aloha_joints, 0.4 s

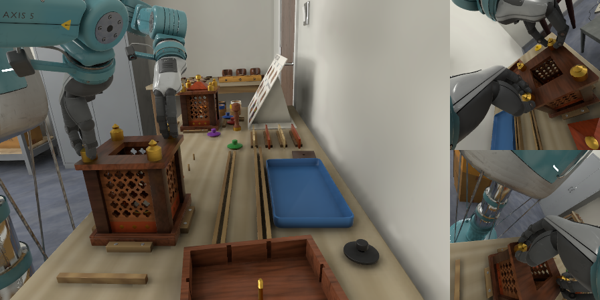R joints 61 30 -79 101 96 -75 -70, 319 -52 1000, 1 0 -100, -68 73 -1, 17, tips 15 32 123, 24 64 125, 6 64 125. L joints 65 36 -83 98 79 -49 -20, 428 63 997, 0 1 -100, -22 97 1, 17, tips 16 -31 123, 24 -63 125, 6 -63 125. Torso joints 450. Base. Camera 590 -494 1153, -9 94 -34, 100 8 -5
[1.140, 0.634, -1.456, 1.716, 1.376, -0.856, -0.348, 0.18, 0.016, -0.031, 0.123, 0.024, -0.063, 0.125, 0.006, -0.063, 0.125, 1.060, 0.520, -1.376, 1.755, 1.681, -1.308, -1.218, 0.18, 0.015, 0.032, 0.123, 0.024, 0.064, 0.125, 0.006, 0.064, 0.125, 0.450, 0.000, 0.000, 0.000]

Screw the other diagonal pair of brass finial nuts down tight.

[1.208, 0.401, -1.430, 1.268, 1.864, -1.301, -1.414, 0.02, 0.017, -0.048, 0.118, 0.022, -0.055, 0.122, 0.005, -0.052, 0.121, 0.907, 0.714, -1.316, 2.086, 1.173, -1.000, -0.281, 0.02, 0.017, 0.048, 0.118, 0.022, 0.055, 0.123, 0.006, 0.056, 0.121, 0.450, 0.000, 0.000, 0.000]
